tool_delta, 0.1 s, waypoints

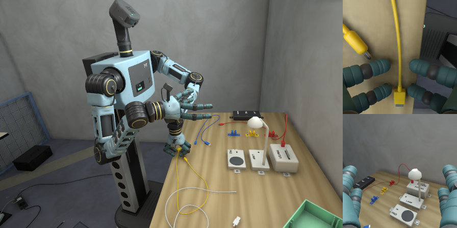R 66 275 644, 93 6 35, 34 11 -93, 112, tips 19 -66 131, 19 66 131, -19 66 131, -19 -66 131. L -33 624 814, 0 100 0, -98 0 21, 20, tips 19 18 109, 19 -18 109, -19 -18 109, -19 18 109. Base. Camera 617, -5 43 90, 99 11 0

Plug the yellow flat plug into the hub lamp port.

R500501500500500500500 L501500502500498500495t500496501i500505501m500505501r500496501 B500500500
